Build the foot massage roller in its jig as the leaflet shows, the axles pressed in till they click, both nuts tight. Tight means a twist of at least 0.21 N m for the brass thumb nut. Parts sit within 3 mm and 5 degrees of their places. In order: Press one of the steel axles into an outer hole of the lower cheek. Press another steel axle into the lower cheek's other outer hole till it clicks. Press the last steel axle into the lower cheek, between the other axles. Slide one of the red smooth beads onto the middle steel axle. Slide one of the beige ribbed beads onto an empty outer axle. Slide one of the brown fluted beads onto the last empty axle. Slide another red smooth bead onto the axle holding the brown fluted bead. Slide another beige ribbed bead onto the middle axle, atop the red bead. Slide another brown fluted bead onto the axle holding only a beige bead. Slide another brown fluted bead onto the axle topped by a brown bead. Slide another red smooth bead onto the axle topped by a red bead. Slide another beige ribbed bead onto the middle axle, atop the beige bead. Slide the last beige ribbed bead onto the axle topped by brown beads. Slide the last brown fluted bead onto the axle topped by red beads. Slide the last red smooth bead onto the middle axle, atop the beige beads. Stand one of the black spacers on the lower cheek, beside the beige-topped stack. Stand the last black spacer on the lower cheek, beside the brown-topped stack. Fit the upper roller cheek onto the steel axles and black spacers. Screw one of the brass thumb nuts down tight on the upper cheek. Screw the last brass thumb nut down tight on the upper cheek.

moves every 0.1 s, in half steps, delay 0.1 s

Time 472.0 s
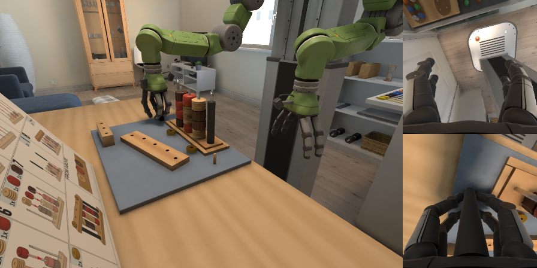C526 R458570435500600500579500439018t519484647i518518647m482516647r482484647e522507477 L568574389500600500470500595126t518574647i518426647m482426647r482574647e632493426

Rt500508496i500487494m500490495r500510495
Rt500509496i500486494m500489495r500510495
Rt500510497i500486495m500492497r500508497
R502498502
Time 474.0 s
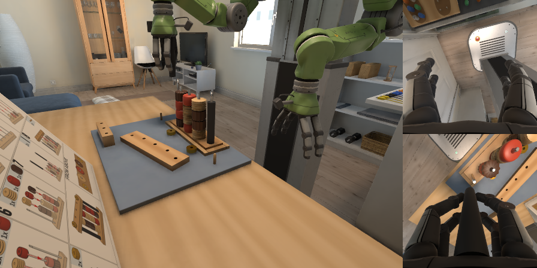C526 R471526432499600499474499403015t519485647i518516647m482506643r482494643e527489479 L568574389500600500470500595126t518574647i518426647m482426647r482574647e632492426

R520498492500554498500e506500504
R518504494500546498500e508502506
R512504498500526498500e506502504
Re502500502
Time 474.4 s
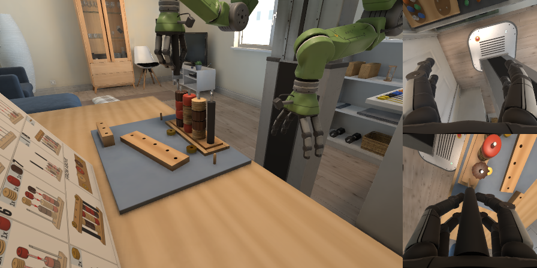C526 R476526430500600500441500419015t519485647i518516647m482506643r482494643e528489480 L568574389500600500470500595126t518574647i518426647m482426647r482574647e632493426

hold
hold
hold
R500502500
R498506500
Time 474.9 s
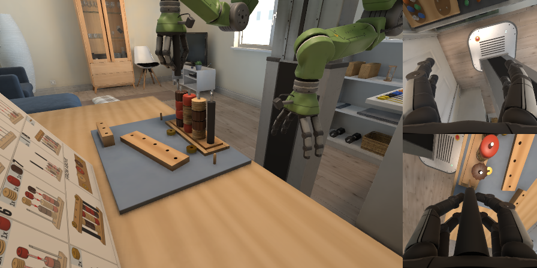C526 R476526430500600500440500420015t519485647i518516647m482506643r482494643e528489480 L568574389500600500470500595126t518574647i518426647m482426647r482574647e632492426

R498510502
R500512502e506502504
R500510502e506498506
R500510502e504502504
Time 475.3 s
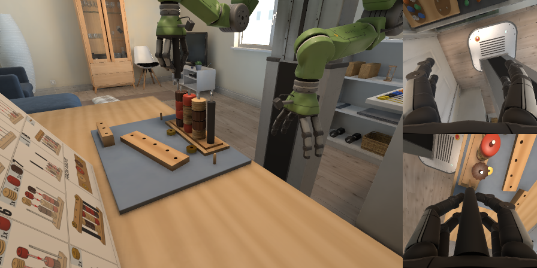C526 R476528431500600500440500420015t519485647i518516647m482506643r482494643e529490481 L568574389500600500470500595126t518574647i518426647m482426647r482574647e632492426

R500512500e502508502
R500512498e502506502
R500510500500500502500
R500510500
